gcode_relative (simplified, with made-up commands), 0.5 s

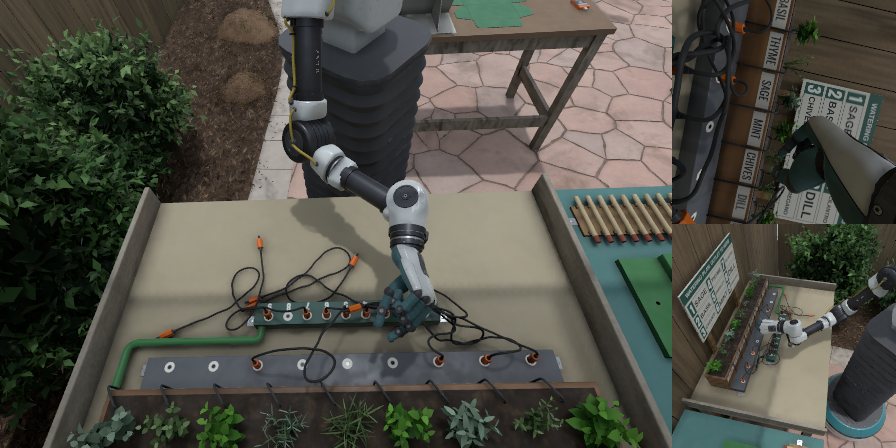R 482 -556 169, -6 -90 -43, 98 -14 16, 7, tips 15 30 124, 15 61 127, 7 44 73, -10 40 65, -22 39 59. Base. Camera 553 -738 758, -39 41 -83, 76 64 -4

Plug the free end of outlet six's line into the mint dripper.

G91 G1 X-46.6 Y21.7 Z-28.1 A10.9 B3.3 C-11.1 S15.5
M100 (little) 0.0 0.2 1.3
